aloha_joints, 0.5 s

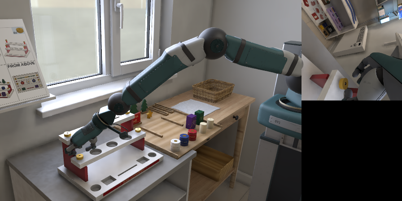R joints 44 66 65 4 -40, 601 -530 929, -10 -44 -89, 98 -22 0, 19, tips 16 23 106, 17 71 107, 7 43 74. Torso joints 740. Base. Camera 1045 194 1439, -70 -62 -35, -68 74 3
[0.761, 1.157, 1.129, 0.074, -0.703, 0.20, 0.016, 0.023, 0.106, 0.017, 0.071, 0.107, 0.007, 0.043, 0.074, 0.740, 0.000, 0.000, 0.000]

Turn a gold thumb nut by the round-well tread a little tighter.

[0.766, 1.188, 1.094, 0.082, -0.675, 0.20, 0.017, 0.023, 0.106, 0.017, 0.072, 0.107, 0.006, 0.044, 0.074, 0.740, 0.000, 0.000, 0.000]
